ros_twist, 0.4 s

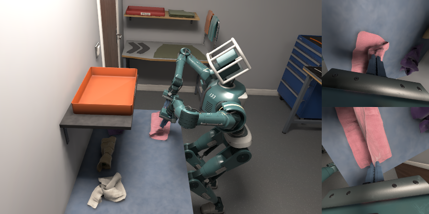R 385 -146 80, 34 14 -93, 93 -16 32, 2. L 411 68 81, 37 -8 -92, 92 -8 38, 2. Base. Camera 494 1252 1028, -5 -83 -56, -100 2 6

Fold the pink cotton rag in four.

right_twist: {linear: {x: -0.047, y: 0.002, z: -0.072}, angular: {x: 0.00, y: -0.05, z: -0.02}}
right_gripper: {position: 0.000}
left_twist: {linear: {x: -0.050, y: 0.000, z: -0.070}, angular: {x: -0.01, y: -0.07, z: 0.00}}
left_gripper: {position: 0.000}
cmd_vel: {linear: {x: 0.000, y: 0.000}, angular: {z: 0.000}}
